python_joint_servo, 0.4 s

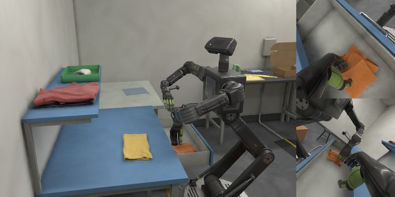R joints 117 87 -140 118 -36 52 89, 300 -242 882, -1 35 -94, 1 94 35, 56, tips 15 11 124, 21 83 125, 4 83 125, -13 83 121, -28 86 109. L joints 78 21 -110 113 67 -64 8, 303 39 748, 0 48 -87, 0 87 48, 41, tips 15 -19 124, 21 -75 125, 4 -75 126, -13 -75 122, -28 -77 110. Torso joints 378. Base. Camera 725 1529 1574, -13 -94 -31, -99 15 -1
right.servo_j([2.050, 1.518, -2.450, 2.062, -0.627, 0.909, 1.547])
right.gripper.move(0.056)
right.move_thumb(0.015, 0.011, 0.124)
right.move_index(0.021, 0.083, 0.125)
right.move_middle(0.004, 0.083, 0.125)
right.move_ring(-0.013, 0.083, 0.121)
right.move_little(-0.028, 0.086, 0.109)
left.servo_j([1.357, 0.363, -1.926, 1.973, 1.176, -1.126, 0.145])
left.gripper.move(0.041)
left.move_thumb(0.015, -0.019, 0.124)
left.move_index(0.021, -0.075, 0.125)
left.move_middle(0.004, -0.075, 0.126)
left.move_ring(-0.013, -0.075, 0.122)
left.move_little(-0.028, -0.077, 0.110)
torso.move(0.378)
base.move(0.000, 0.000, 0.000)

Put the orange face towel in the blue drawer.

right.gripper.move(0.057)
right.move_middle(0.004, 0.082, 0.125)
right.move_little(-0.028, 0.085, 0.109)
left.servo_j([1.358, 0.334, -1.937, 1.949, 1.187, -1.159, 0.150])
left.gripper.move(0.034)
left.move_thumb(0.015, -0.025, 0.123)
left.move_index(0.020, -0.072, 0.125)
left.move_middle(0.004, -0.072, 0.125)
left.move_ring(-0.013, -0.070, 0.122)
left.move_little(-0.028, -0.072, 0.110)
